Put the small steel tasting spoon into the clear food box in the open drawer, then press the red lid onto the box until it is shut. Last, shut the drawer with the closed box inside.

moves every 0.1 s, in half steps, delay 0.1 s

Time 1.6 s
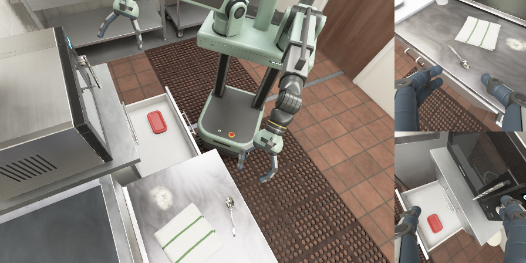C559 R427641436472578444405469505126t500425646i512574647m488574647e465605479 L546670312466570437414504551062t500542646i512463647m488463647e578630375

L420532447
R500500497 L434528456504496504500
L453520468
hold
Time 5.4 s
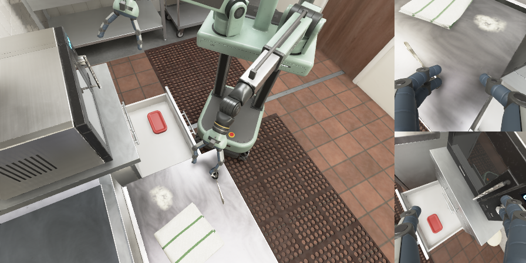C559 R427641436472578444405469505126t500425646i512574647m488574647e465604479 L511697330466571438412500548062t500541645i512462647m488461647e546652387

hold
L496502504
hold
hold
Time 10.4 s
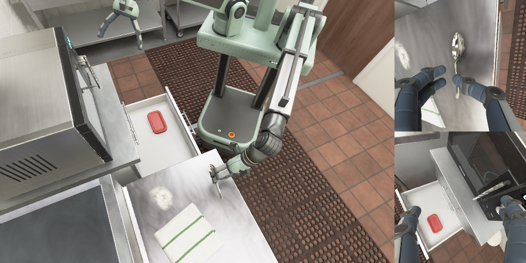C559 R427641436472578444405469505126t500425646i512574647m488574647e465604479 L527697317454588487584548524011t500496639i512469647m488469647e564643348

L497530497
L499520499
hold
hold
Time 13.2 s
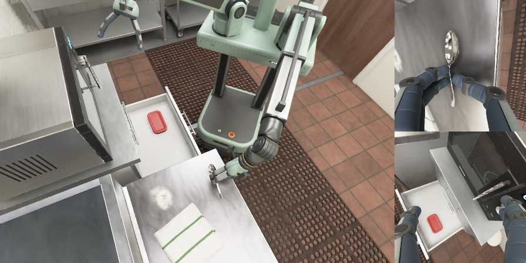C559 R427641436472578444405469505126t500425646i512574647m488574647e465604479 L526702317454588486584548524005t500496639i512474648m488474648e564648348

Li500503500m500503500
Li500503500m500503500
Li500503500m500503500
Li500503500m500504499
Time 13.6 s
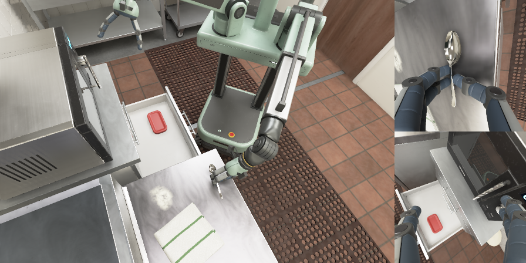C559 R427641436472578444405469505126t500425646i512574647m488574647e465604479 L526702317454588486584548524002t500497639i512477648m488477649e564648348

Li500504499m500504499
Li500504499
Li500504499
Lt500502501i500504499
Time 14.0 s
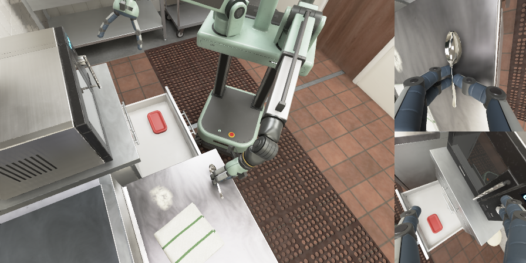C559 R427641436472578444405469505126t500425646i512574647m488574647e465604479 L526702317454588486584548524001t500497639i512479648m488479648e564648348

hold
hold
L500500497
L500494497
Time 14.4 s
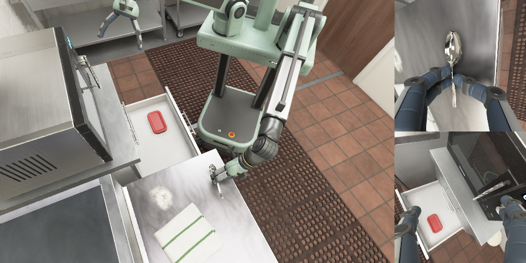C559 R427641436472578444405469505126t500425646i512574647m488574647e465604479 L526702317454588486584548524001t500497639i512480648m488479648e564648348

L500488497
L500480500
L501472504
L504466507
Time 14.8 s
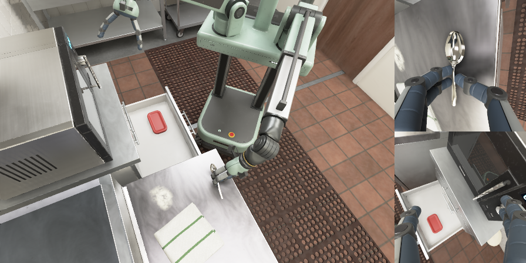C559 R427641436472578444405469505126t500425646i512574647m488574647e465604479 L526700317454588486584548524002t500500640i512481648m488479648e564647348

L506458511
L507450513t500501500i500503499
L509448514
L507452513m500501500
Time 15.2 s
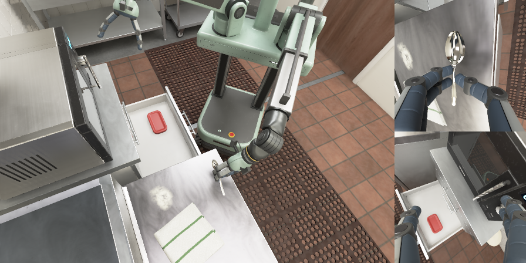C559 R427641436472578444405469505126t500425646i512574647m488574647e465604479 L527693318454588486584548524002t500500640i512482648m488480648e565641349

L506466508
hold
hold
hold
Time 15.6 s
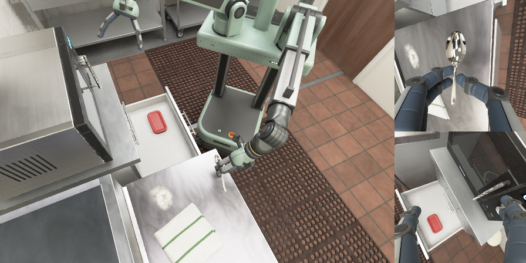C559 R427641436472578444405469505126t500425646i512574647m488574647e465604479 L528688320454588486584548524003t500501641i512483647m488480648e566636351

hold
Lt500499500i500502500m500503499
Lt500498500m500504499
hold
Li500502500
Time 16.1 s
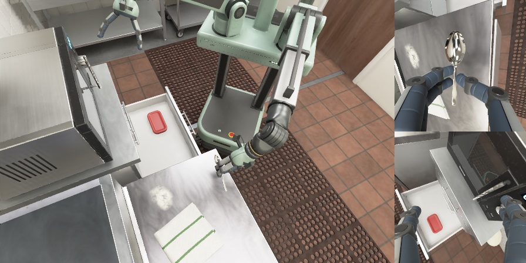C559 R427641436472578444405469505126t500425646i512574647m488574647e465604479 L528688320454588486584548524002t500501641i512483648m488481648e566636351

Lt500498500m500503499
Li500503499
Li500504499
hold
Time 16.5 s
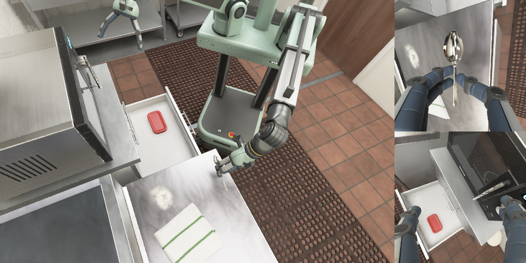C559 R427641436472578444405469505126t500425646i512574647m488574647e465604479 L528688320454588486584548524002t500501642i512483648m488482648e566636351

hold
R515528487510494504500t500505500i500495500m500495500 L511504506490510499500
R531558474521486510500 L527508515480520497500
R552592458534478517500t500504500i500496500m500496500 L544512526467530496500
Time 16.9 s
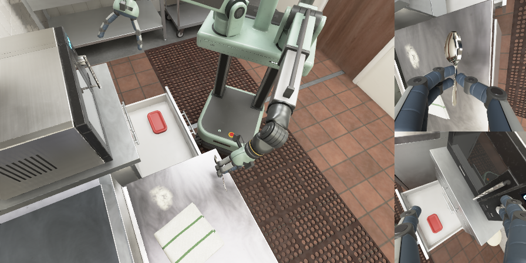C559 R428642436472578444405469504126t500426646i512572647m488572647e465605478 L528688320454588486585548523001t500502642i512485648m488482647e566636351

R563612450544472521500 L557516533458538495500
R570626445550468521500t500509503i500493502m500493502 L563520539450544494500
R573632443553466521500t500502501i500498501m500498501 L566524542448546494500
R576634442554464519500t500508502i500493502m500493502 L566528542446544492500
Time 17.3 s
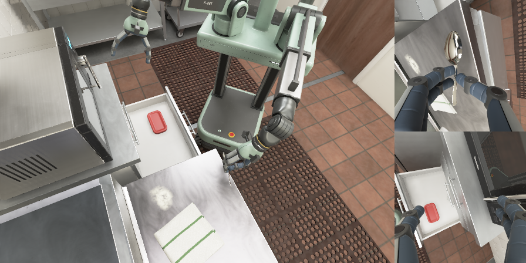C559 R436658429471586457409461485118t500432646i512567647m488567647e474614468 L536690325452585477587548497001t500502642i512485648m488482647e574639362

R579636445555464518500t500498499i500501499m500501499 L566530542445544491500
R580636449558464515500t500504500i500497500m500497500 L564532543443542489500
R583636452561466512500t500495498i500505498m500505498 L564532546443542489500
R584634457561466509500i500504498m500504498 L560530544446538489500
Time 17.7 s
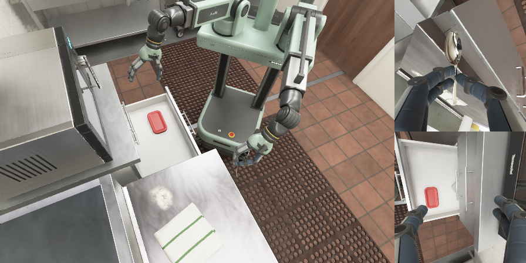C559 R449679421468592478419462456110t500436647i512563648m488563648e485628452 L547694331449578464584538463001t500502642i512485648m488482647e586646376

R584630459561468509500i500503499m500503499 L557528542449536489500
R577622464558472506500 L550526538455532489500
R572612467555474506500 L544522532459526488500
R563598469550478504500 L536520526466522489500
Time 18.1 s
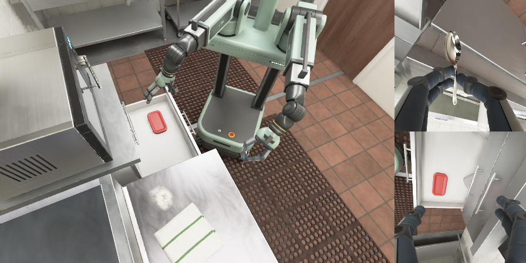C559 R462700415465593504430476432118t500432646i512567647m488567647e496643434 L556698338444569454576520438001t500502642i512485648m488482647e596653390

R555586472544482504500 L529516522473518490500
R545572477537486502500 L519512512483512495500
R535560481530488501500
R524540487518492501500 L501504501496502499500
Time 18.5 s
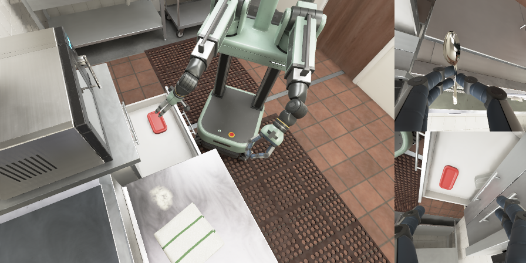C559 R471714412461589523439493421118t500432646i512567647m488567647e504656420 L561700342443564449569505428001t500501642i512485648m488482647e601657397

hold
hold
hold
R499502499501500499500
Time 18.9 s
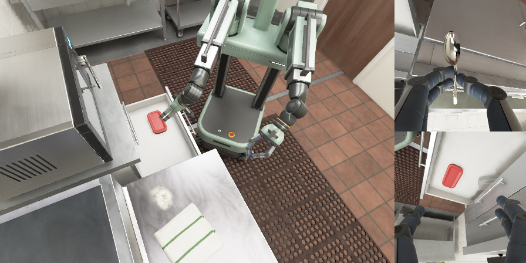C559 R474719410459587529442499419118t500432646i512567647m488567647e507661416 L562701342442563448569503427001t500501642i512485648m488482647e602658397

hold
hold
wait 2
R497502497 L497500500
R497504497
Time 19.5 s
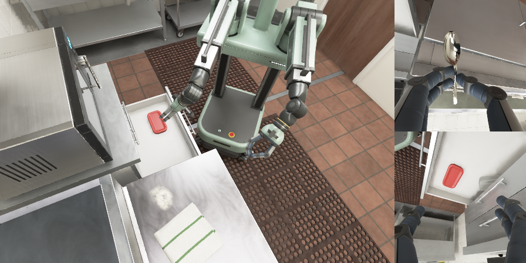C559 R474719410460587529442500419118t500432646i512567647m488567647e507662415 L562701342442563448569503428001t500501642i512485648m488482647e602658397

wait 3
L499502499
R499506499 L499506499
R499516499e501514501 L499516499e500516500
R499530499e501528501 L499530499e500528500
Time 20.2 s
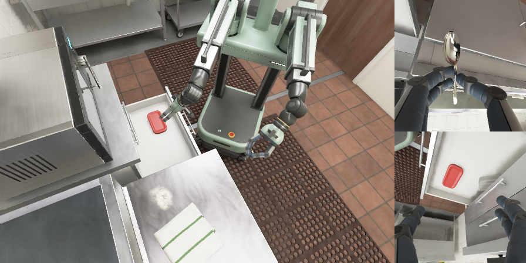C559 R474719410460587529442500419118t500432646i512567647m488567647e507662415 L561701342442563448569503427001t500501642i512485648m488482647e602658398

R497544500e501542501 L499544499e500542500
R497554500e501552501 L499554499e500552500
R497568500e500564500 L499568499e500564500
R499570499e500566500 L499570499e500566500
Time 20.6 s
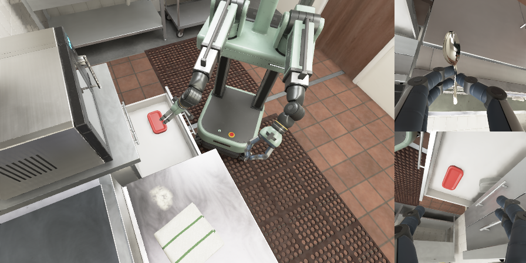C559 R474724410459587529442500419118t500432646i512567647m488567647e507667415 L561705342442563448569503427001t500501642i512485648m488482647e602663397

R499566499e500562500 L499566499e500562500
R499558499e501556501 L499558499e500556500
R499556499e501554501 L497556500e500554500
R499554499e501552501 L497554500e500552500
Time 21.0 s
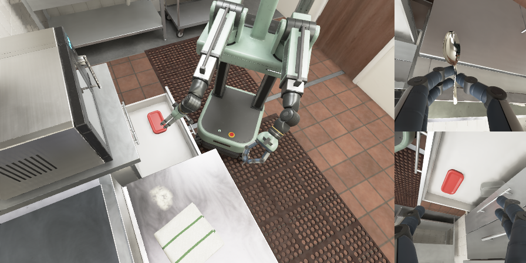C559 R474735410459587529442500419118t500432646i512567647m488567647e506677415 L561717342442563448569503428001t500501642i512485648m488482647e602673397

R499552499e501552501 L497552500e500552500
R499556499e501554501 L499556499e500554500
R499552499e501552501 L499552499e501552499
R499554499e501554501 L499554499e501554499
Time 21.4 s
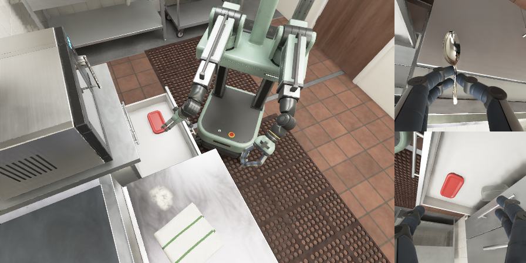C559 R474743410459587529442500419118t500432646i512567647m488567647e506686415 L561725342442563448569503427001t500501642i512485648m488482647e602682397

R499560499e501558501 L499560499e500558500
R499556499e501554501 L499556499e500554500
R499550499e501550501 L499550499e500548500
R499552499e501552501 L499552499e501550501
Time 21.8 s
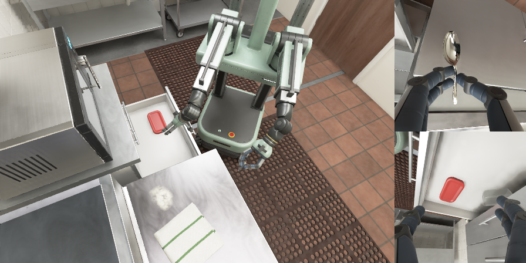C559 R474752410459587529442500419118t500432646i512567647m488567647e506694415 L561734342442563448569503427001t500501642i512485648m488482647e602690397

R499552499e501550501 L499550499e501550501
R499550499e501548501 L499550499e503550500
R499550499e501550501 L499550499e501550501
R500554500e501552501 L500552500e501552501
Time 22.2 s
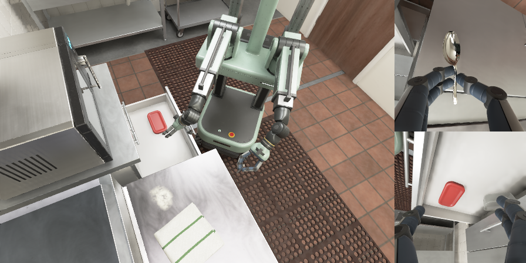C559 R474760410459587529442500419118t500432646i512567647m488567647e506702415 L561741342442563448569503427001t500501642i512485648m488482647e602698397

R500558500e501556501 L500556500e501556501
R499556499e501556501 L499556499e501556501
R499548499e501548501 L499548499e500550500
R499536499 L499536499
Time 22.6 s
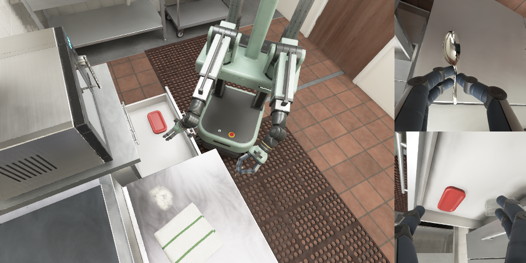C559 R474768410460587529442500419118t500432646i512567647m488567647e507711415 L561750342442563448569503427001t500501642i512485648m488482647e602707397

Re501522501 L499522499e501522501
hold
hold
hold
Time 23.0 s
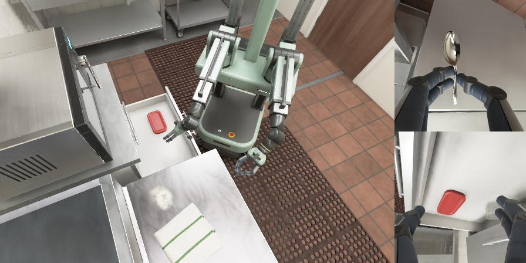C559 R474772410459587529442500419118t500432646i512567647m488567647e507715415 L561754342442563448569504427001t500501642i512485648m488482647e602711397

hold
R500530500
R501554501
R503574503
R504574504
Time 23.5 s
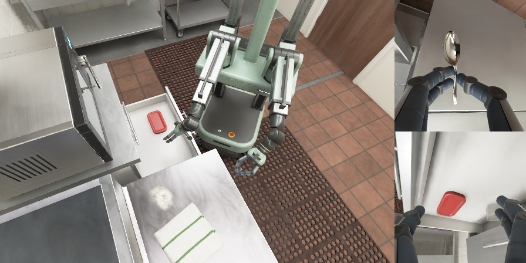C559 R474775410459587529442500419118t500432646i512567647m488567647e507718415 L561754342442563448569503427001t500501642i512485648m488482647e602711397

R513560507
R523542511
R531524514
R541512518
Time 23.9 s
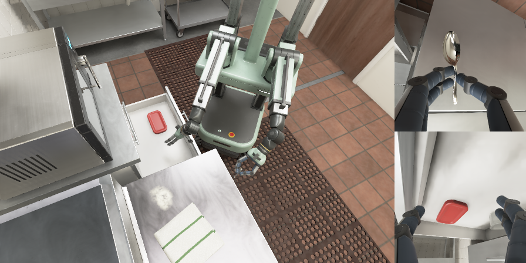C559 R475785411459587529442500419118t500432646i512567647m488567647e508726416 L561754342442563448569503427001t500501642i512485648m488482647e602711397

R551506522
R564504529500500500500t500498499
R570504532t500495498
R568504530t500494498
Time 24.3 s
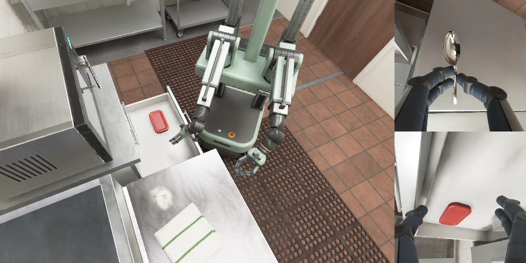C559 R482786414459587529442500418114t500436647i512567647m488567647e514726419 L561754342442563448569503427001t500501642i512485648m488482647e602711397

R560504528t500494498
R551504525t500494498
R540502519t500494498
R531502514
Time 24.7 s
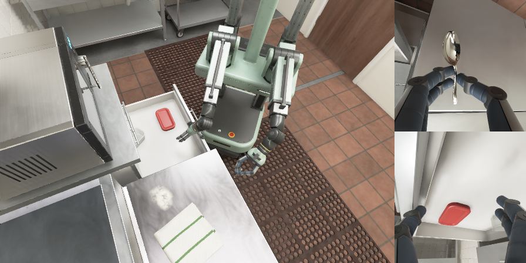C559 R492787419459586529442500418116t500433646i512567647m488567647e522726424 L561754342442563448569503428001t500501642i512485648m488482647e602711397

R520502508
Rt500495499
hold
hold
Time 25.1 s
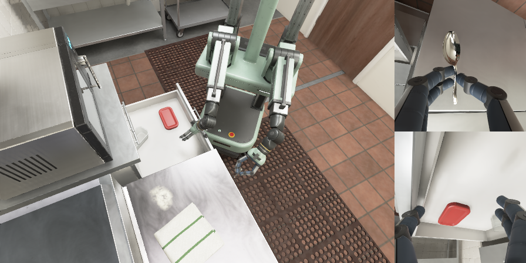C559 R496787420459586529442500418118t500432645i512567647m488567647e525726426 L561754342442563448569503427001t500501642i512485648m488482647e602711397

hold
R491470497
R480442495497504497500t500497499
R465420493484516496500
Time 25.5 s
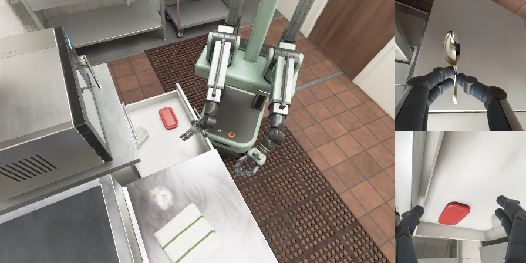C559 R496785420459586529442500419120t500429645i512567647m488567647e525725426 L561754342442563448569503427001t500501642i512485648m488482647e602711397

R452422498469532492500t500502500
R431446505455546489500t500503501
R408474511448558488500
R390500516443564487500
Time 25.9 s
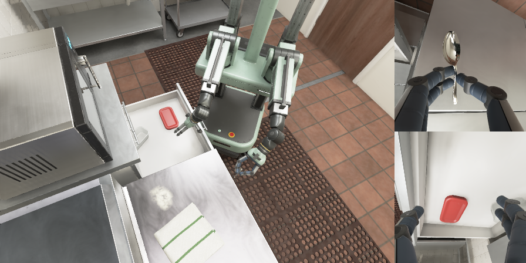C559 R488774420468592520429490430119t500431645i512567647m488567647e518714430 L561754342442563448569503427001t500501642i512485648m488482647e602711397

R381512518440566487500t500501500
R377520520439568488500
R376522521439568488500
R374524523440568489500
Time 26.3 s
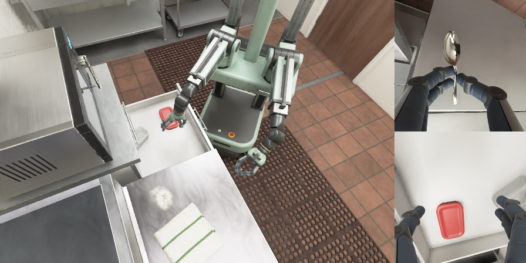C559 R471775422479598499408480465118t500432645i512567647m488567647e499711441 L561754342442563448569503427001t500501642i512485648m488482647e602711397

R374524523440568489500
R377524523443566489500
R381524521445566491500
R391524520449562492500
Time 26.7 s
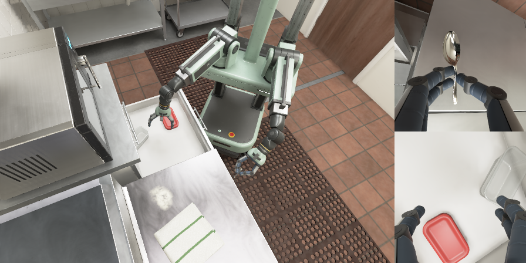C559 R451779425481595476402482507118t500432645i512567647m488567647e483715455 L561754342442563448569503427001t500501642i512485648m488482647e602711397

R401522518452556492500
R411520517458550495500
R422516514463544495500
R435514509470536496500
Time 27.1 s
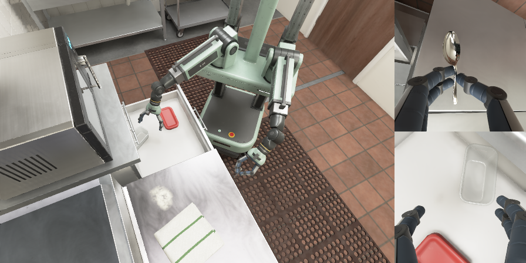C559 R437782427475588460408491537118t500432645i512567647m488567647e472721465 L561754342442563448569503427001t500501642i512485648m488482647e602711397

R446512506476530496500
R465508505
R480506503492510500500
hold
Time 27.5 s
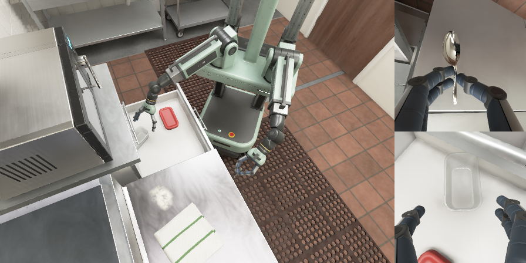C559 R428783429469582452416500554118t500432645i512567647m488567647e467725469 L561754342442563448569503427001t500501642i512485648m488482647e602711397

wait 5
R500502497
hold
hold
R493520487
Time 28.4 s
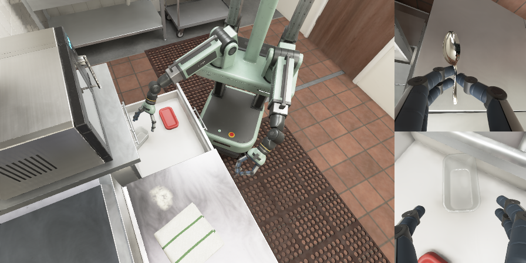C559 R427784429468582452416500555118t500432645i512567647m488567647e467726469 L561754342442563448569503427001t500501642i512485648m488482647e602711397

R487540476
R480560466501502499500
R475570462
R476570465
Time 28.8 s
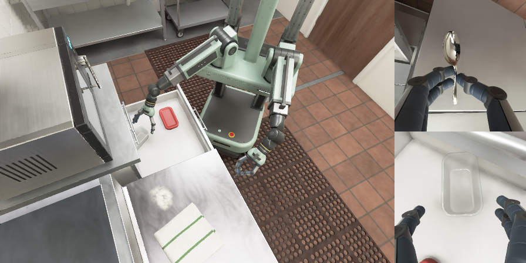C559 R426788426469582452416500555118t500432645i512567647m488567647e465730467 L561754342442563448569503427001t500501642i512485648m488482647e602711397

R478564468
R481554473
R487542479
R491528486
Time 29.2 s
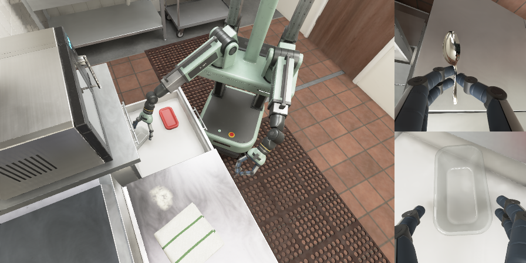C559 R422797421469582453417500556118t500432645i512567647m488567647e461738462 L561754342442563448569503427001t500501642i512485648m488482647e602711397

hold
R497508497
hold
hold
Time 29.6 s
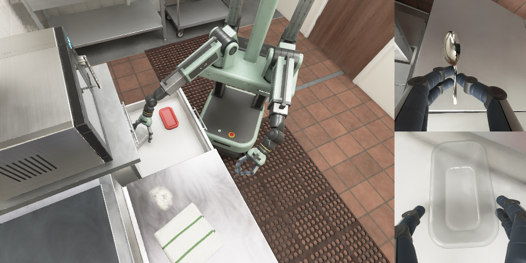C559 R421801419468582453417500556118t500432645i512567647m488567647e459741460 L561754342442563448569503427001t500501642i512485648m488482647e602711397

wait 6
Rt500505500i500495500m500495500
hold
Rt500504500i500496500m500496500
Rt500502500i500496500m500496500
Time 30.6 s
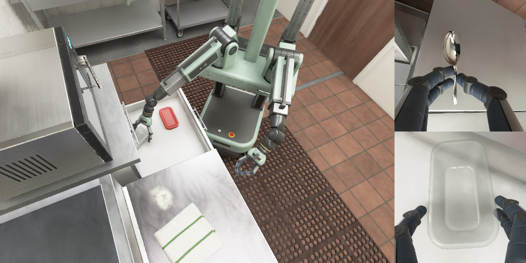C559 R421802419468582453417500556109t500436645i512562647m488562647e459741460 L561754342442563448569503427001t500501642i512485648m488482647e602711397

Rt500502500i500496500m500496500
Rt500503500i500496500m500496500
Rt500503500i500496500m500496500
Rt500503500i500496500m500496500
Rt500503500i500496500m500496500
Rt500503500i500496500m500496500
Rt500503500i500495500m500495500
Rt500504500i500495500m500495500
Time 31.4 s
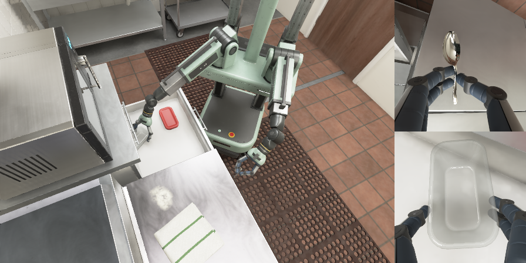C559 R421802419468582453417500556094t500443646i512554647m488554647e459741460 L561754342442563448569503427001t500501642i512485648m488482647e602711397

Rt500499500i500495500m500495500
Ri500495500m500495500
Ri500495500m500495500
Ri500495500m500495500
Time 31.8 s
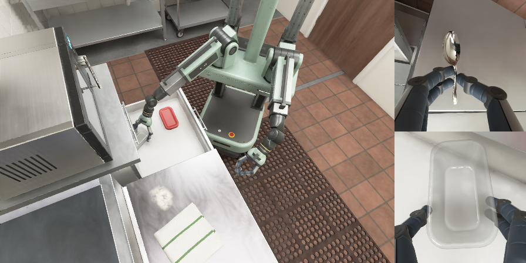C559 R421802419468582453417500556088t500444646i512549647m488549647e459741460 L561754342442563448569503427001t500501642i512485648m488482647e602711397

Ri500495500m500495500
Ri500495500m500495500
Ri500495500m500495500
Ri500501500m500495500
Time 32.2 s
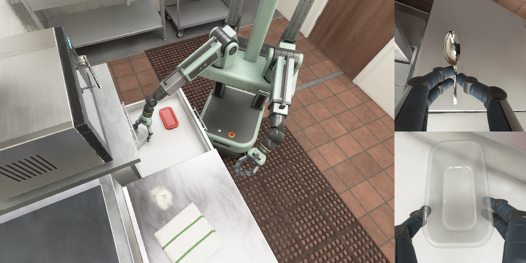C559 R421802419468582453417500556083t500442646i512543647m488542647e459741460 L561754342442563448569503427001t500501642i512485648m488482647e602711397

Rt500509500i500498500m500498500
Rt500517500i500494499m500495499
Rt500521500i500488499m500489499
Rt500518500i500485498m500485498
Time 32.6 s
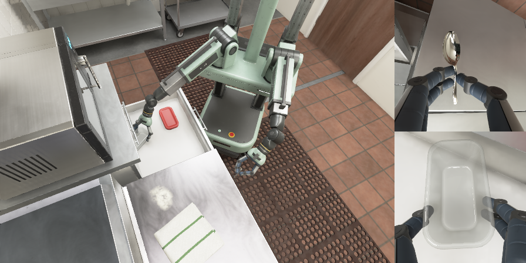C559 R421802419468582453417500556077t500449645i512543647m488542647e459741460 L561754342442563448569503427001t500501642i512485648m488482647e602711397

Ri500482498m500482498
hold
hold
R503486497500508500500
